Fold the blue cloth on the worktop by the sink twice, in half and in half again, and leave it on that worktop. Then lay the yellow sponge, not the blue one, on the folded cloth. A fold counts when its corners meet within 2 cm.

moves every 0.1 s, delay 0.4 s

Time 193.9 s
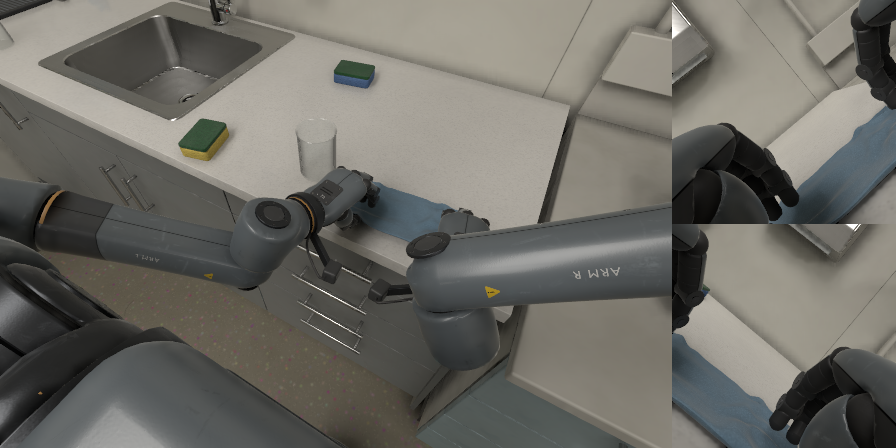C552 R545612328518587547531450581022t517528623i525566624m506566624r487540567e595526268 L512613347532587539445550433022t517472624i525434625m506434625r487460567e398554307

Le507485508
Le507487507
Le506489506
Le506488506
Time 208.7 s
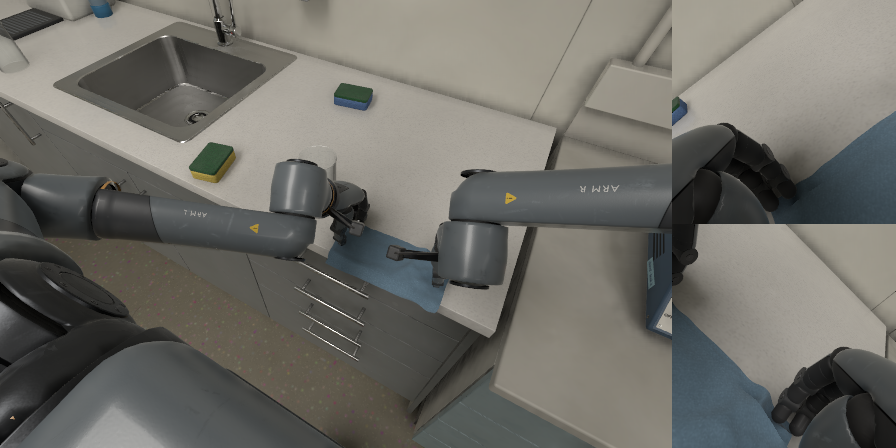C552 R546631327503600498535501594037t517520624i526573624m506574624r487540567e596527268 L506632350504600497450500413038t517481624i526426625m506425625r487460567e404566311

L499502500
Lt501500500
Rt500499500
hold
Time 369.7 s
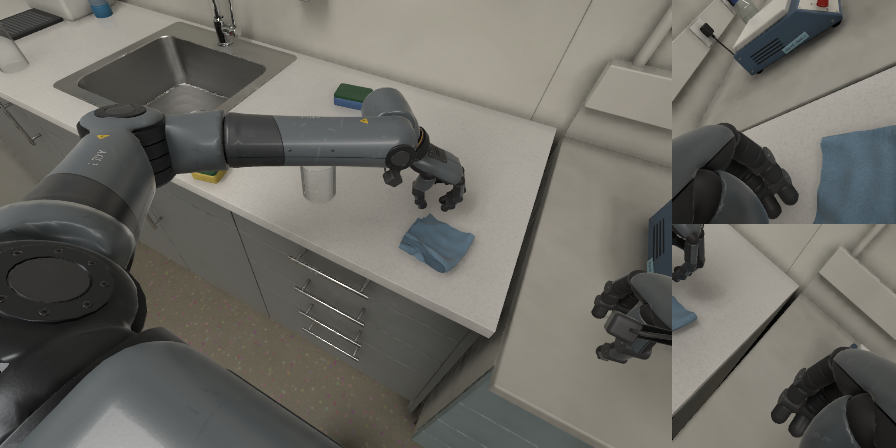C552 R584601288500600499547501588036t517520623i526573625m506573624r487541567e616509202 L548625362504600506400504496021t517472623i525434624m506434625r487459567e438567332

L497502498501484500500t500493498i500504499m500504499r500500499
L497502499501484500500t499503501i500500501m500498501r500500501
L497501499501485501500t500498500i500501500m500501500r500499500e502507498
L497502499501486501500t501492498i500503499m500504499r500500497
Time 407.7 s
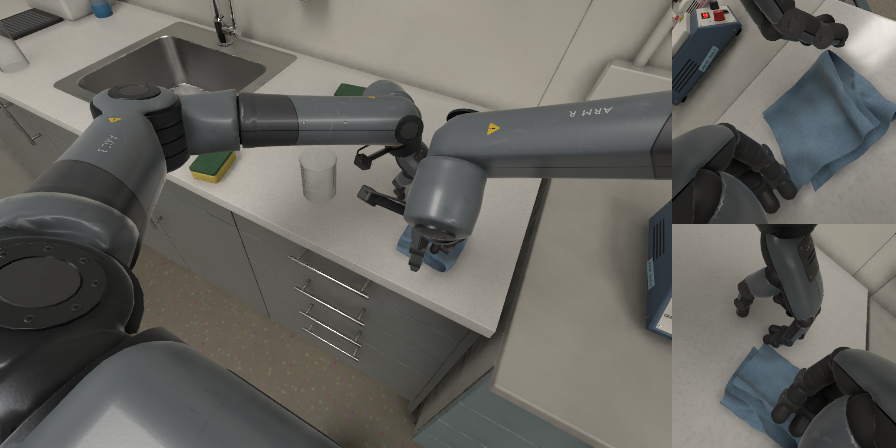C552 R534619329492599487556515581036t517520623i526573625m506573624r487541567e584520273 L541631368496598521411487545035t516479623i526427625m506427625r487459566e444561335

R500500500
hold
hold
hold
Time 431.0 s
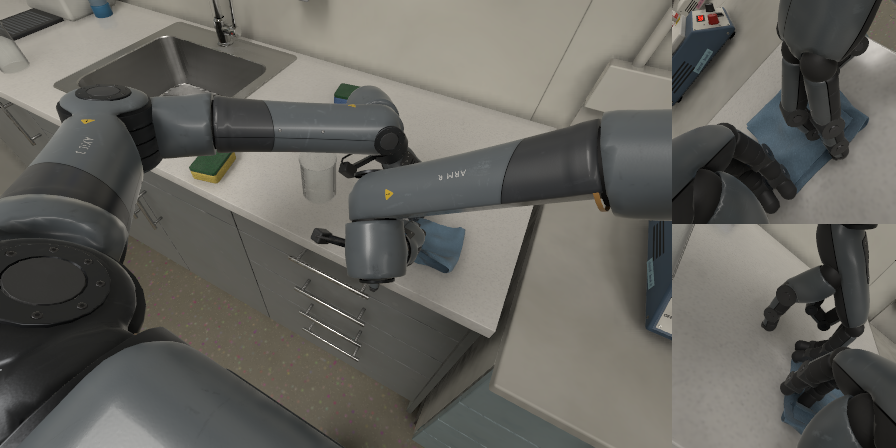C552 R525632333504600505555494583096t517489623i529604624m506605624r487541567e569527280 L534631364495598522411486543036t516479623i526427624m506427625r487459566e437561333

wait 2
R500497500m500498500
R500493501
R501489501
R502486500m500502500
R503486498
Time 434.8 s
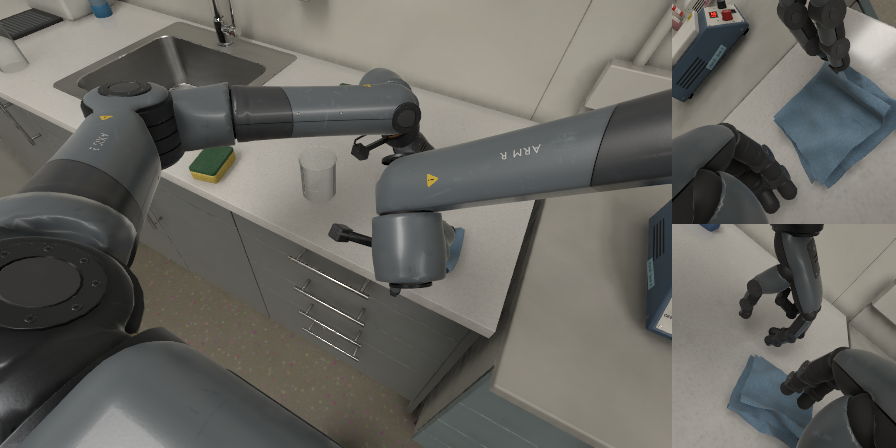C552 R532619324503600504555495583096t517489623i529604624m506605625r487541567e578514273 L539627370495598521411486543036t516479623i526427625m506427625r487459566e443560335

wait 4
R507498495500499500500 L493488501t500506501i500495500m500495500
R514495490 L486476503500499500500t500511501i501489500m500489500
R519493486499499500500 L481465504500499499500t500516500i501485500m500485500
R523492483499499500500 L476459505t500517500i502483500m500483500e478478496
R523492483499499501500 L474457506500499500500t500514499i501487499m500486499e478474495
R522492484 L472459507500499500500
R522492485499499500500 L466467509500499499500m500496500
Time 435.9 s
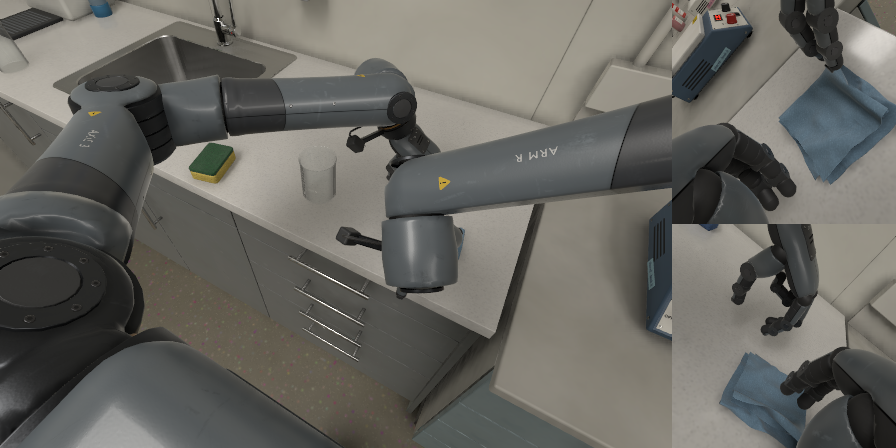C552 R536617321503600504554495584096t517489623i529604624m506605625r487541567e583511269 L535620371495598521410487542051t516487624i527419625m506419625r487459566e437556334

R520493486 L459476511i500499500
R516494488500499500500 L454488512499499499500
R513495490 L451496513499498499500
R512496492499499500500 L451500514499498499500
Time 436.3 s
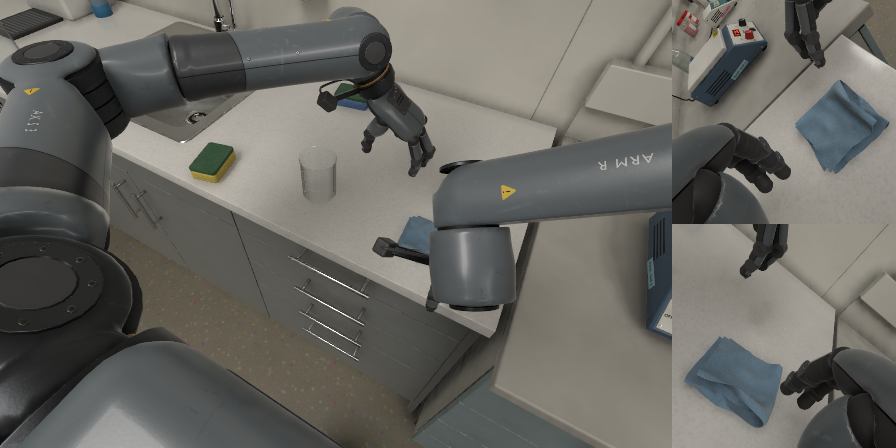C552 R546613314502600503553496585096t517489623i529604624m506605625r487541567e591506260 L523601374496598522410488541082t516502623i528404624m506403624r487459566e426546331

R512496493 L451500514500498499500
R511496493 L451500514500498499500
R510496493 L451500513499499499500e485485484
R510496493500499500500 L451500513499499499500e488487486
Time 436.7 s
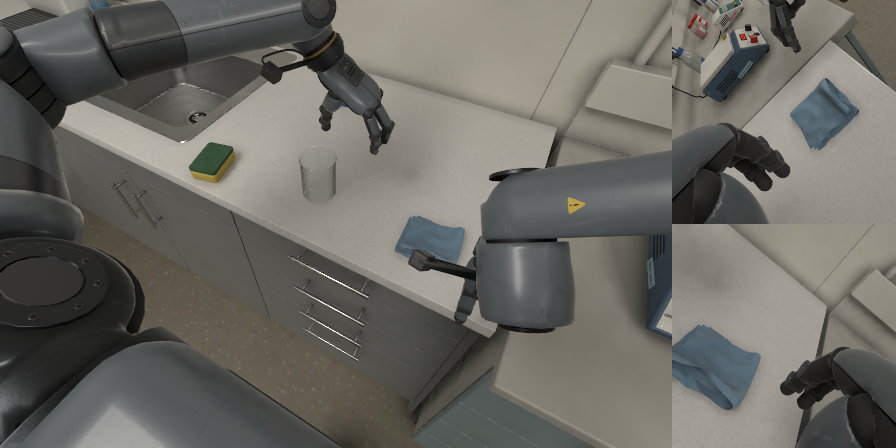C552 R553611309502600503552497585096t517489623i529604624m506605625r487541567e597503253 L503596379498598521408490539083t516503623i528403625m506402625r487459566e415541323

R511497493 L452500513500498499500
R511497492499500500500 L451501513500498499500
R511496492 L451500514500498498500
R513495491499499500500e507494483 L452500513500498498500
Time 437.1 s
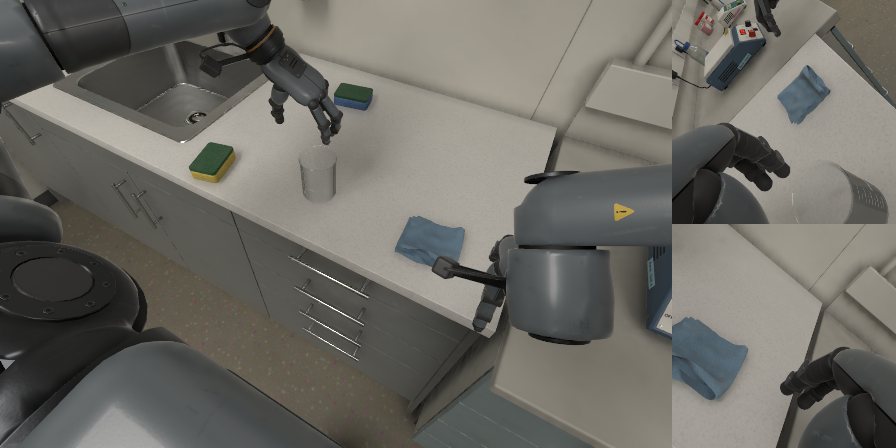C552 R558609306502600502551497586096t517489623i529604624m506605625r487541567e600502248 L481596386500598521407492537083t516503623i528403625m506402625r487459566e407536316

R516494489e509494478 L451502513500498499500
R520493486500499500500e512496469 L452507513499498499500
R525492483500499501500e514498459 L454513512
R528490481499499501500 L458520511500499500500
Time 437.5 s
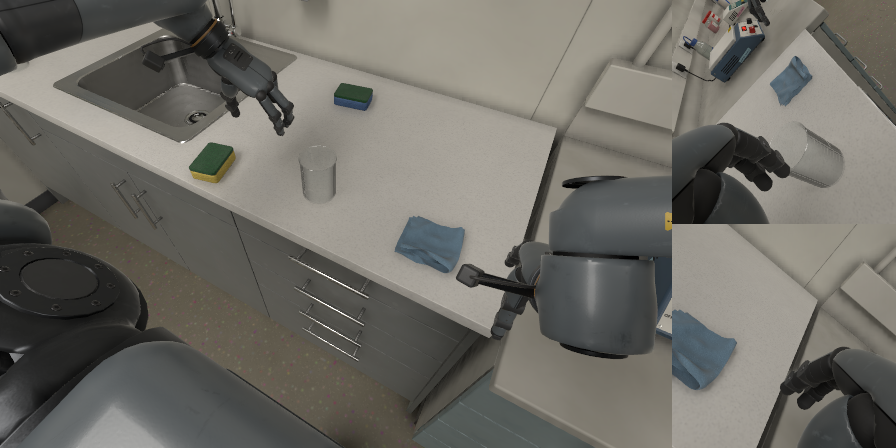C552 R563608302501600501551498586096t517489623i529604624m506605625r487541567e604500241 L459596392503598521406495534083t516503623i528403625m506402625r487459566e404533312

R529490480499499500500e518509446 L462524511500499500500
R527491481499499500500e519521443 L469524508500499499500
R523493484499499500500e515526448 L477520506
R514496490499499500500e508517469 L487511504
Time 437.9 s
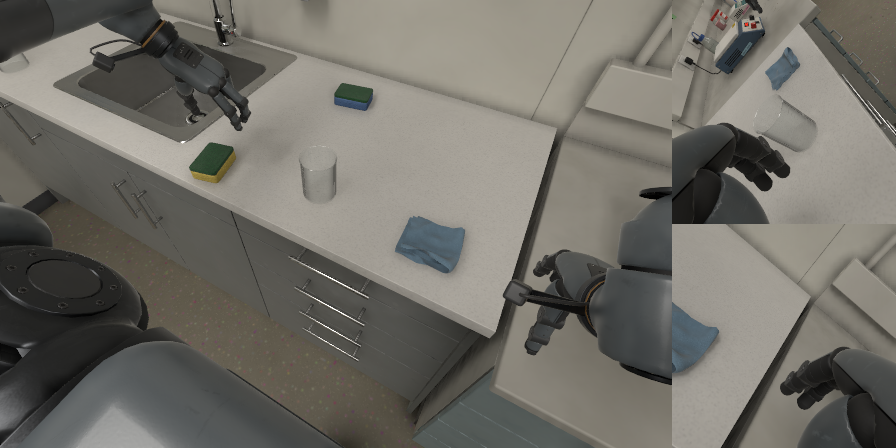C552 R572604296500600501549499587096t517489623i529604624m506605625r487541567e610499223 L438601397504598520405497532083t516503623i528403625m506402625r487459566e405537314

Re502505491
hold
hold
hold
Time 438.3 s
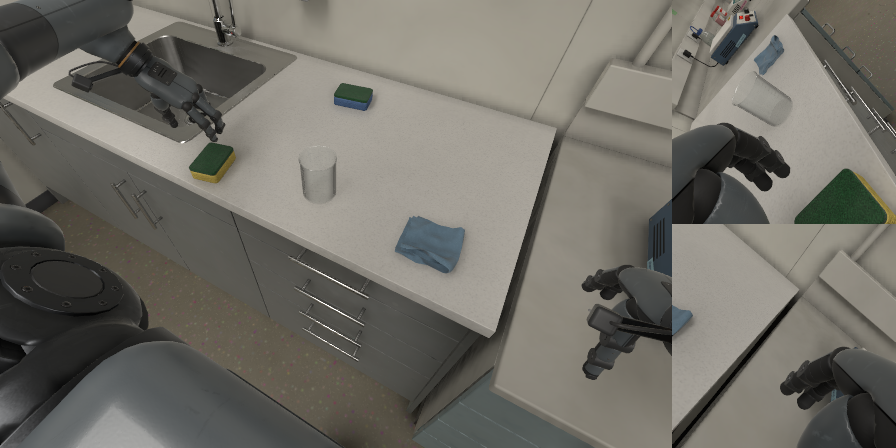C552 R583600288500600501548500588096t517489623i529604624m506605625r487541567e616508202 L426610401505598520405499531083t516503623i528403625m506402625r487459566e407543317

hold
L501498499
R500499499
hold
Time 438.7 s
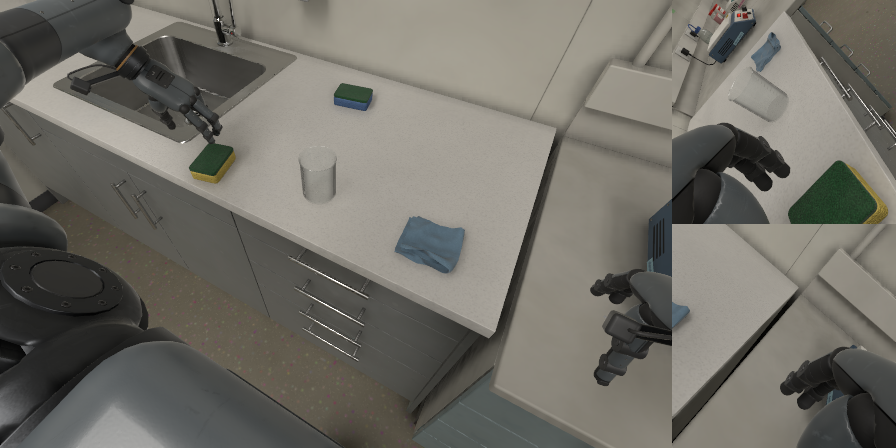C552 R583601288500600500547500588096t517489623i529604624m506605625r487541567e616508202 L425611401505598521405498531083t516503623i528403625m506402625r487459566e407543317

R500500500
hold
hold
L506506498500499500500
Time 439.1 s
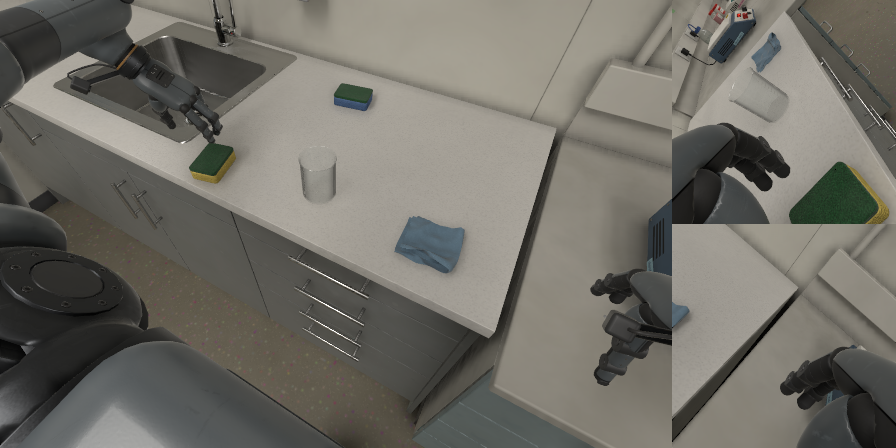C552 R583600288500600500547500588096t517489623i529604624m506605625r487541567e616508202 L425610401505598521405498531083t516503623i528403625m506402625r487459566e407543317

L511514496
L513522495500499500500
L513528495500498500500
L509529497
L503527499
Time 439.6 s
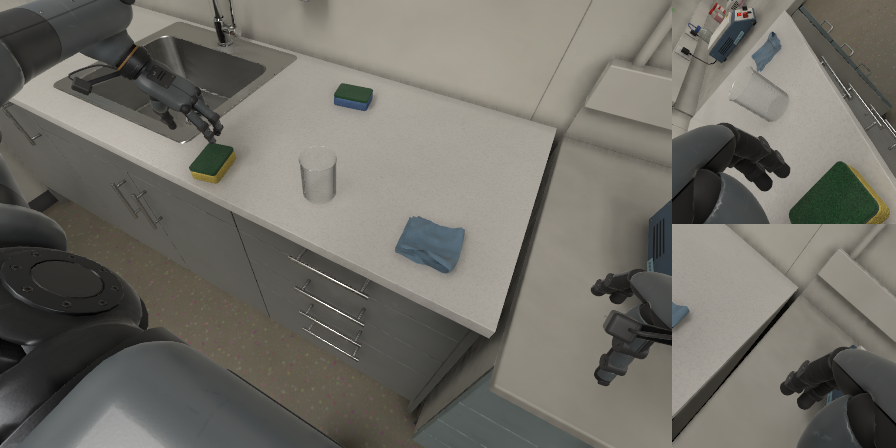C552 R583600288500600500547500588096t517489623i529604624m506605625r487541567e616508202 L427612400505598521405498530083t516503623i528403625m506402625r487459566e406543317

L500522500
L500516499
L500508499
hold
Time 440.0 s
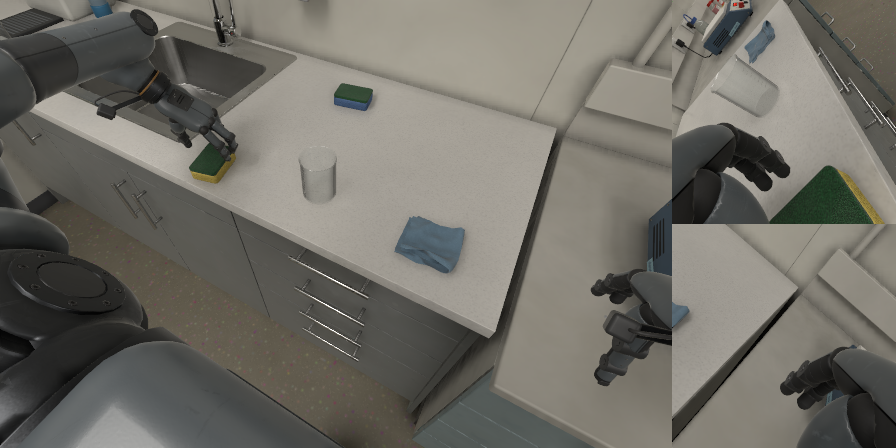C552 R583600288500600500547500588096t517489623i529604624m506605625r487541567e616508202 L432624399504598521404498528083t516503623i528403625m506402625r487459566e407548317

hold
Lt500496500i500503500m500502500
Lt500490500i499509500m500508500
Lt500487500i499513500m500512500
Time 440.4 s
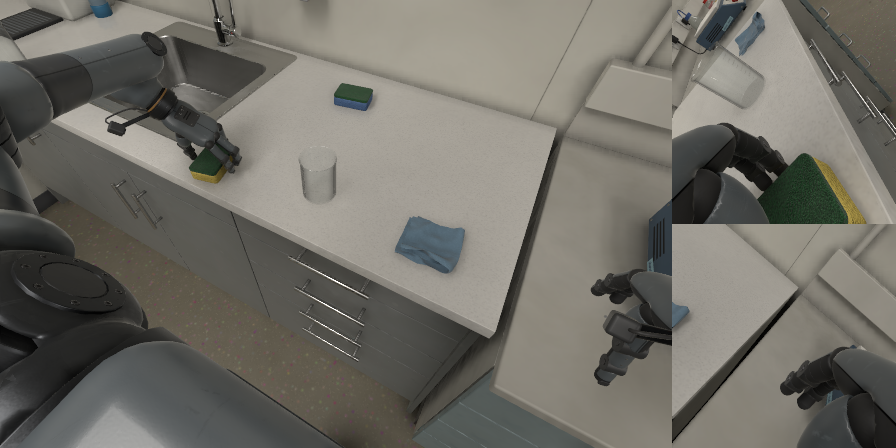C552 R583600288500600500547500588096t517489623i529604624m506605625r487541567e616508202 L431630398504598521404498528083t516503623i528403625m506402625r487459566e407550317

L500500500t500487500i499512500m500512500
Lt500489500i499511500m500512500
Lt500495500i500505500m500505500
Lt501501500i500505500m500505500
Lt501499500i500501500m500501499
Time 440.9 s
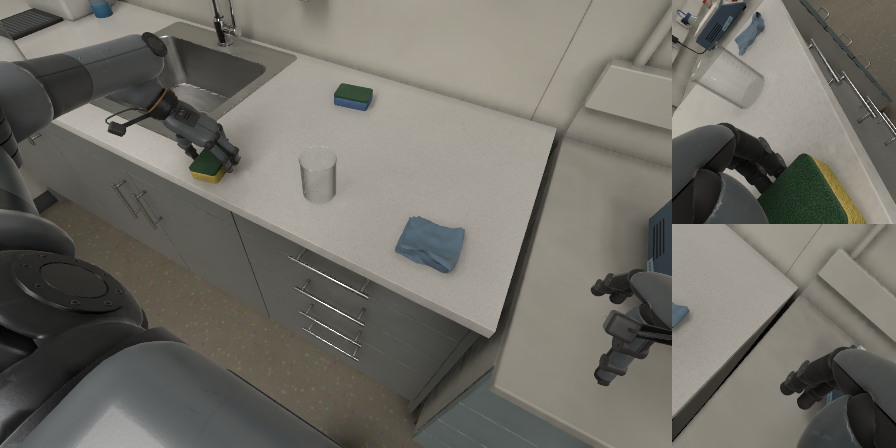C552 R583600288500600500547500588096t517489623i529604624m506605625r487541567e616508202 L432630398504598521404498528063t516493623i527414625m506412625r487459566e407550317

Lt501494500i500503500m500503499r500500499
Lt501488500i500504500m500505499r500500497
Lt501487499i500505499
Li500506499m500506499r500500497
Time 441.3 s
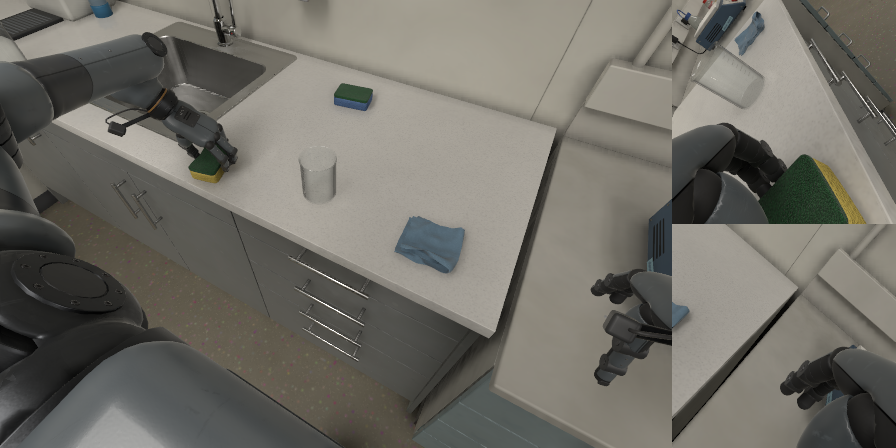C552 R583600288500600500547500588096t517489623i529604624m506605625r487541567e616508202 L431630398504598521404498528056t517491623i527419625m506418625r487459566e407550317

Lt500490499i500506499m500506499r500500497
Lt500490499i500506500m500506499
Lm500506499r500500497
Lt501491499i500506500m500506499
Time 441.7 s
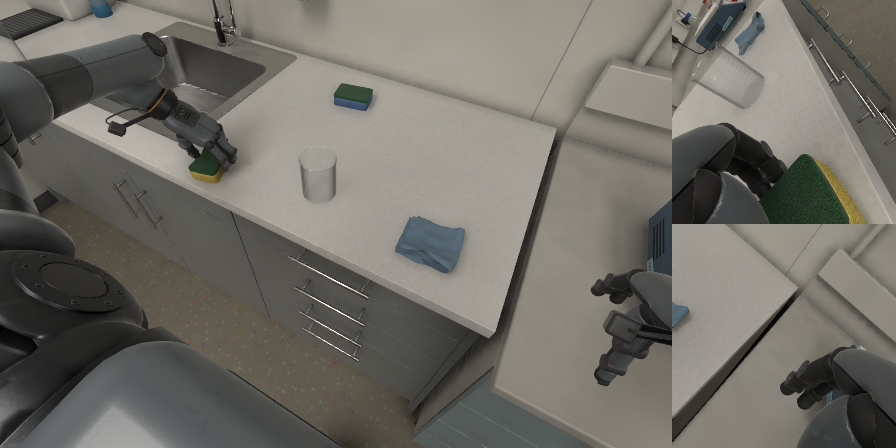C552 R583600288500600500547500588096t517489623i529604624m506605625r487541567e616508202 L432630398504598521404498528049t517486623i526421624m506420624r487459564e407550317

Lr500499497
L500500500t500493500
L500501500t500495500i500503500m500503500
Lt500496500
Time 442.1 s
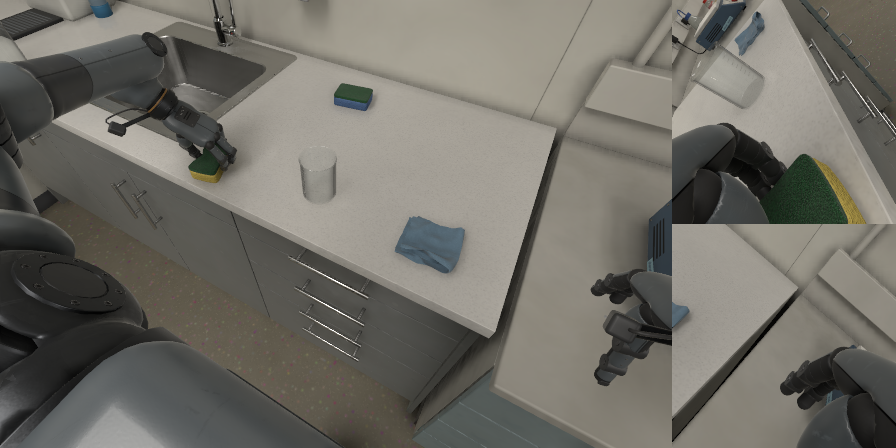C552 R583600288500600500547500588096t517489623i529604624m506605625r487541567e616508202 L432630398504598521404498528043t517483623i526424625m506423624r487459560e407550317

Lt500497500r500500502
Lt500497500i500502500m500503500r500500503
Lt500497500m500502500r500501504
L500493500r500501503
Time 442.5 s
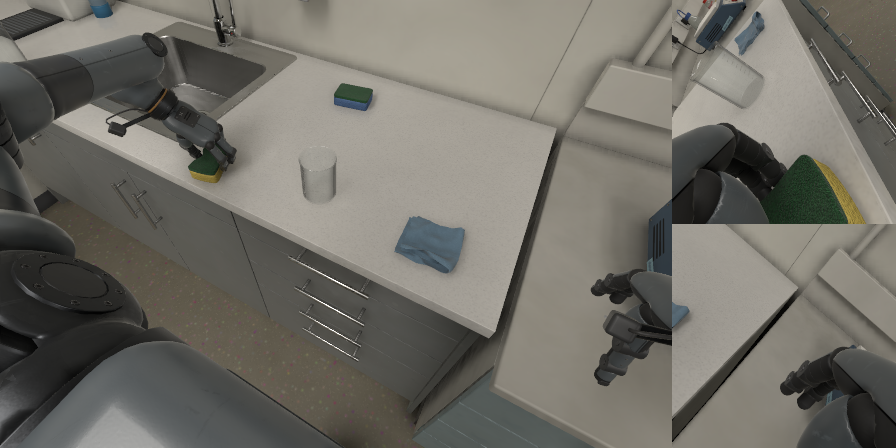C552 R583600288500600500547500588096t517489623i529604624m506605625r487541567e616508202 L432630398504598521404498528043t517484624i526424625m506424625r487458558e408550318

L500481500t501497499r500501503
L505469498e495480494
L515462493500498500500r500500502e491472490
L525463488500494500500t500493500i500503499m500503499e489468485
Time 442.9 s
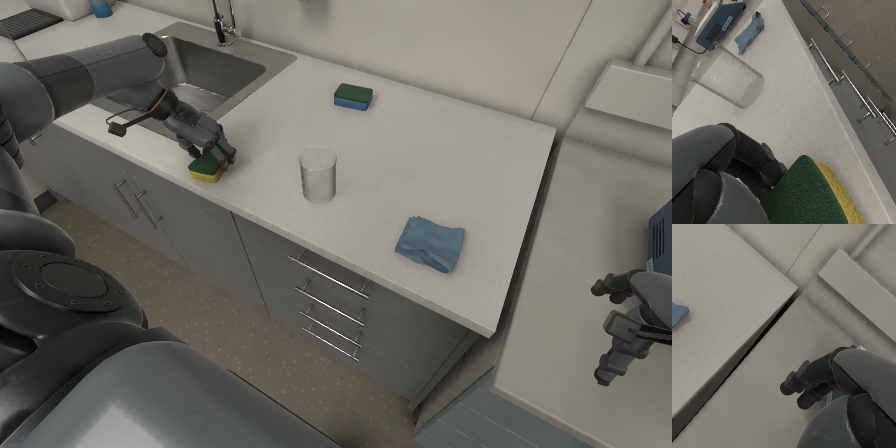C552 R583600288500600500547500588096t517489623i529604624m506605625r487541567e616508202 L431629398504598521404498528046t516486624i526424625m506423625r487459562e407550317

L533469485500489500500t500491500i500504499m500504499r500500499
L537474484499486500500r500499498
L538475483499486499500t501490500i500504500m500504499r500500497
L539475482500488499500t501492499r500500497
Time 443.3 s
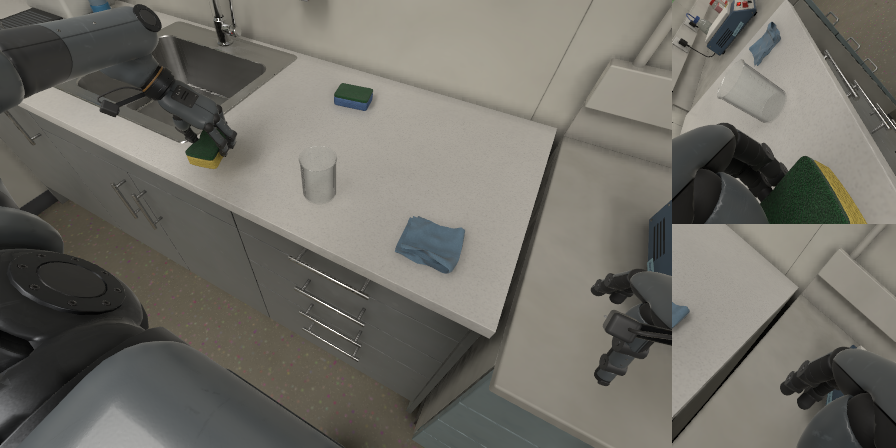C552 R583600288500600500547500588096t517489623i529604624m506605625r487541567e616508202 L438614396503598521403498524048t517488623i526424625m506423625r487460564e404538313

L541476482500488500500t501494499r500500498
L543479482500487500500t500496499i500503499m500503499
L544483481500487499500r500500501
L545489480500486499500t500496500i500502500m500502500r500500502
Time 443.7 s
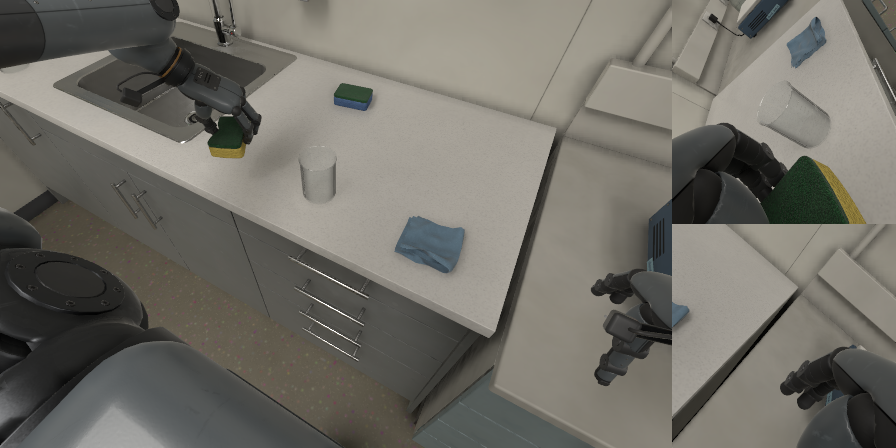C552 R583600288500600500547500588096t517489623i529604624m506605625r487541567e616508202 L454603388499598521400498504044t517485624i526424625m506424625r487459561e400526305

L546496480500485500500
L546499480500485499500t501494500
L547500480500485499500m500503499
L547500480500485499500
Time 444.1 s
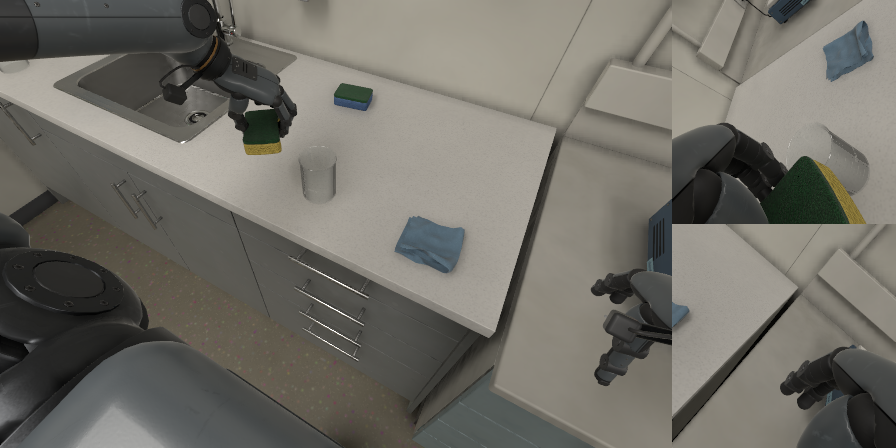C552 R583600288500600500547500588096t517489623i529604624m506605625r487541567e616508202 L473595380494598520401497483046t516487623i526424625m506424625r487459561e400522302

L547500480500485499500
L546501481500484499500
L545505482501484499500
L545509482501485499500t500495500e531543531
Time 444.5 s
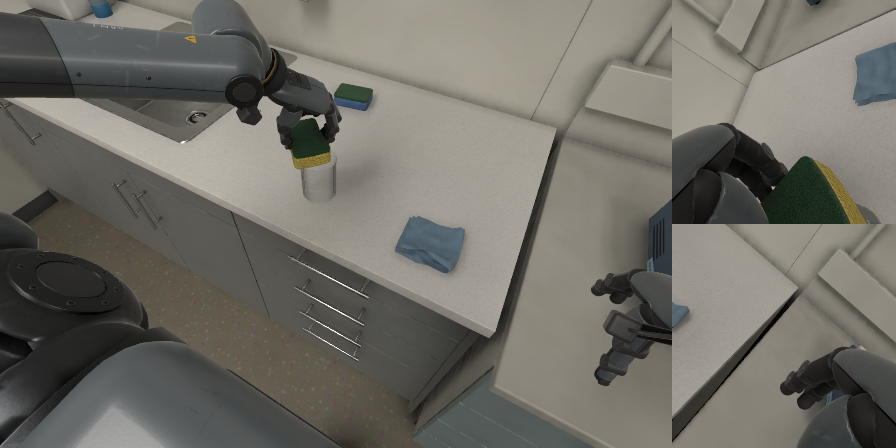C552 R583600288500600500547500588096t517489623i529604624m506605625r487541567e616508202 L494595371490598518408497462047t517487624i526424625m506423625r487459562e401529308

L544514482500486499500r500500501e538540529
L543518482500487500500t500494500
L542521482500488500500t500492499i500504499
L540523482500488500500m500504499r500500499
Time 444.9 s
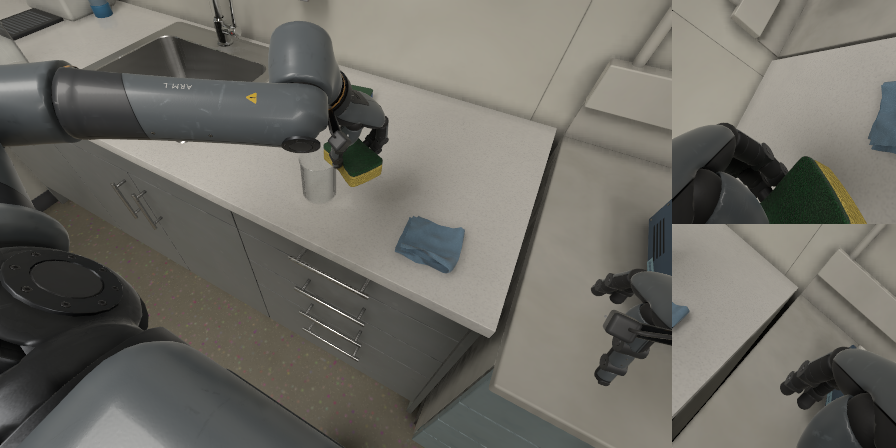C552 R583600288500600500547500588096t517489623i529604624m506605625r487541567e616508202 L514598362486598515419498441047t517487624i526424625m506423625r487459562e412548321

L539523483501488500500r500500498
L536519485501489500500
L530516487500491500500t501495500m500503500
L520511491500494499500i500502500m500502500
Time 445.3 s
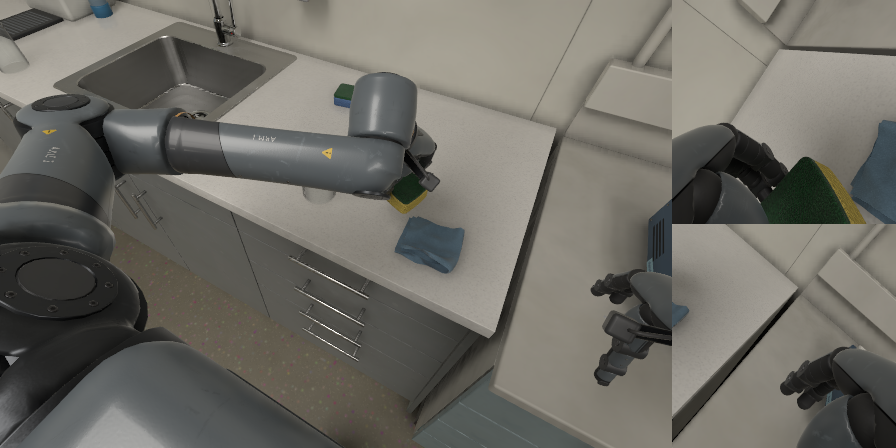C552 R583601288500600500547500588096t517489623i529604624m506605625r487541567e616508202 L533607354483598512432497426045t516486624i526424625m506424625r487459563e433565331

L508505496500497499500r500500501
Lt500495500r500500502e501498501
hold
Lt500495500
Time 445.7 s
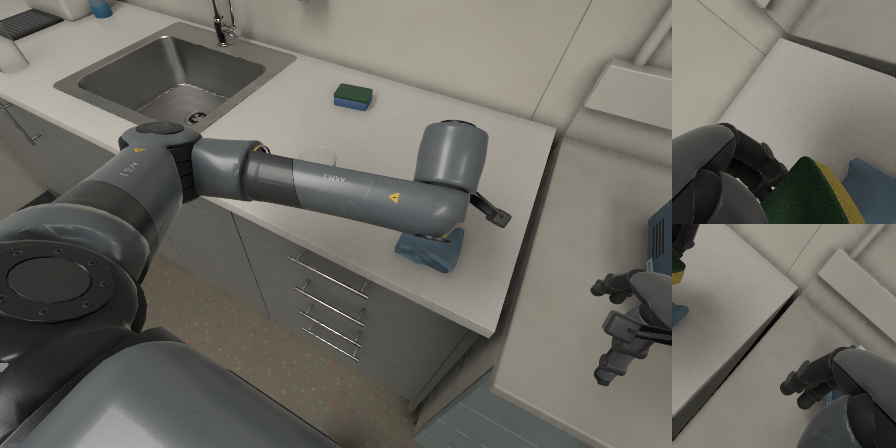C552 R583601288500600500547500588096t517489623i529604624m506605625r487541567e616508202 L545614348481598510443498418046t517486624i526424625m506424625r487459561e449573332

Lt500493499m500503499
L501503499t501492499i500504499m500504499
L503508499t501491499r500500498
L505513499
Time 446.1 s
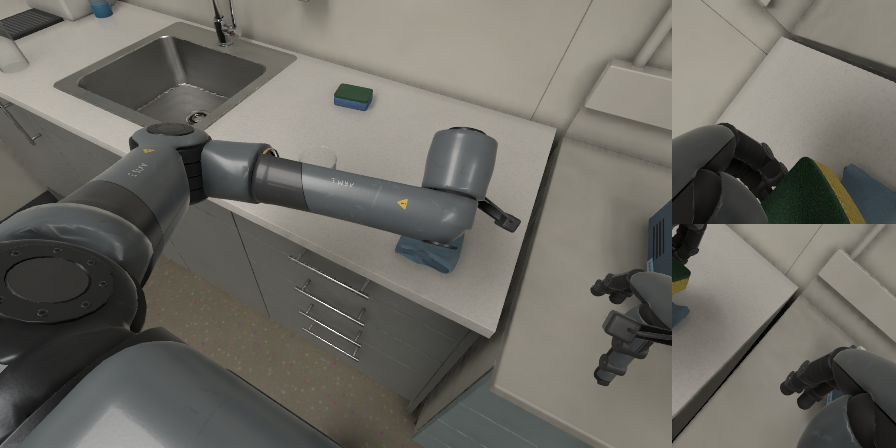C552 R583600288500600500547500588096t517489623i529604624m506605625r487541567e616508202 L546614348482598510444498417047t516487624i526424625m506423625r487459563e450573332

L507517499t500494500i500503500m500503499
L508520498t500495500i500502500
L505520499m500502500r500500501
L503517499t501495500
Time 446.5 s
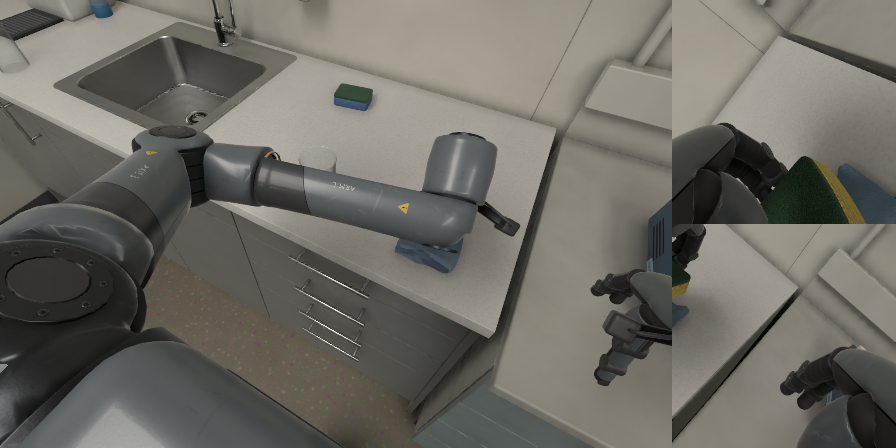C552 R583601288500600500547500588096t517489623i529604624m506605625r487541567e616508202 L547618348482598510444498417045t517486623i526425624m506424625r487459562e451574332

L500513499i500502500r500500502
L500508500t501495500
L500504500
Lt500493499i500504500m500504499
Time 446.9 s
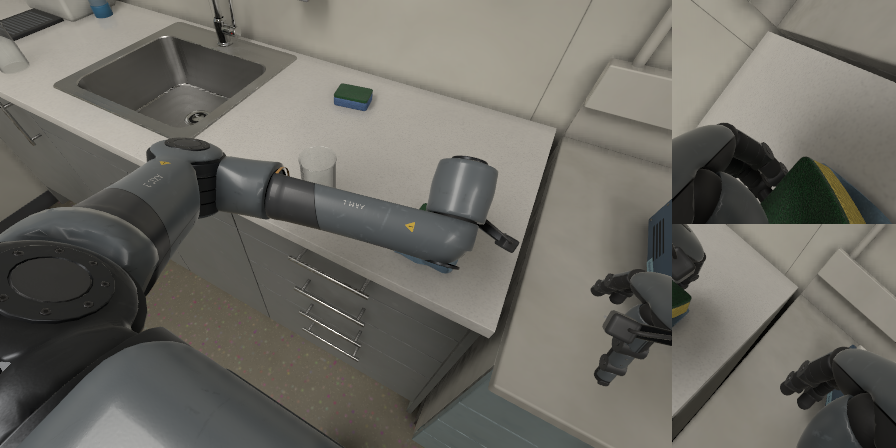C552 R583601288500600500547500588096t517489623i529604624m506605625r487541567e616508202 L549626347482598510444498417046t516487624i526424625m506423625r487459562e453578330

Lt500491499r500500499
Lr500500498
Lt501493499i500503499m500503499
Lt501500500i500496500m500496500r500500501
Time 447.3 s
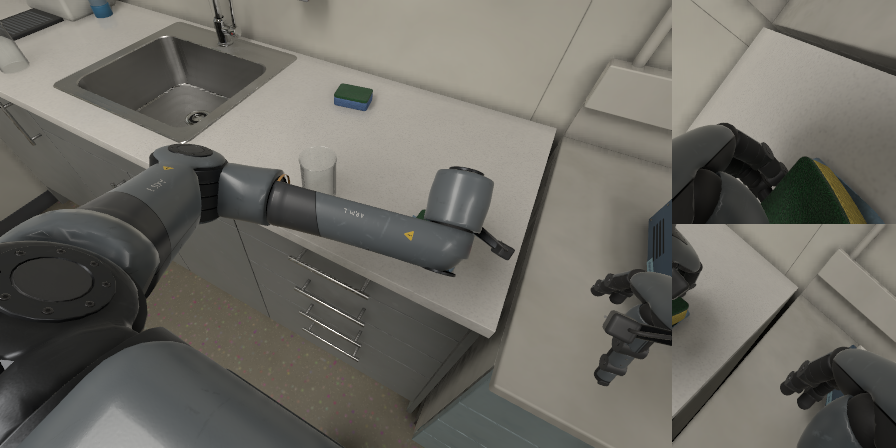C552 R583601288500600500547500588096t517489623i529604624m506605625r487541567e616508202 L550629347482598510444498417047t517487624i526424625m506423625r487459563e453579330

Lt500509500i501488500m500489500r500501504
Lt500511500i501486500m500487500r500501505
Lt500510500i501489499m500489499
Lt500506500i500495500m500495500
Lt500502500i500499500m500499500
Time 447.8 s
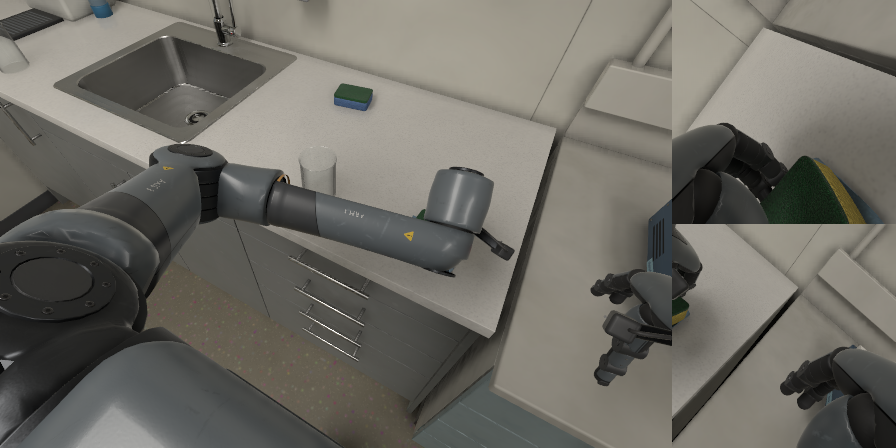C552 R583601288500600500547500588096t517489623i529604624m506605625r487541567e616508202 L550628347482598510444498417050t517488624i526421625m506420625r487459563e453579330

Lt500499500
hold
hold
L500487500e501492504
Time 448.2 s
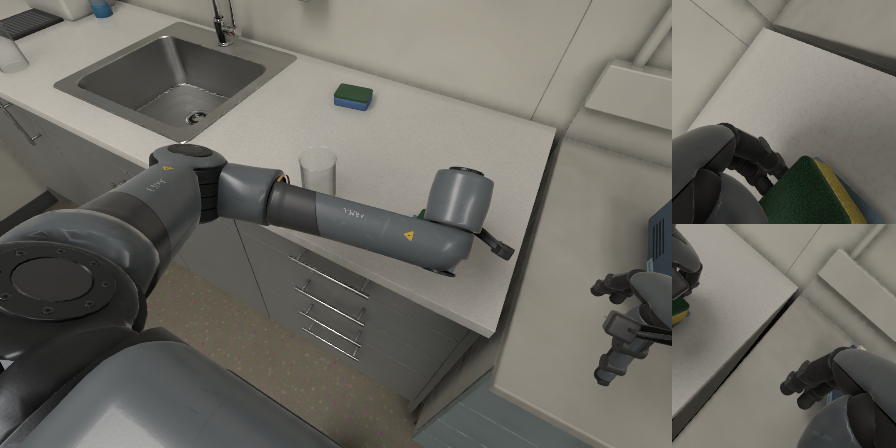C552 R583601288500600500547500588096t517489623i529604624m506605625r487541567e616508202 L550628347482598510444498417073t517498624i528409625m506409625r487460567e453579330

L499473500
L494463501
L488459501500501500500
L482465501499507500500
L477476501499513499500
L470478502498516499500
